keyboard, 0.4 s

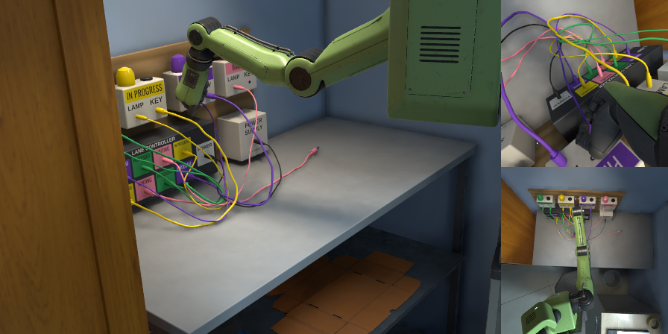R -161 413 1551, -2 61 79, -49 68 -54, 0, tips 19 38 104, 19 52 107, 7 45 63, -10 43 56. Base. Camera 1455, -2 36 93, 100 6 0

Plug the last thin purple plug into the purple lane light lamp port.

> a3 w3
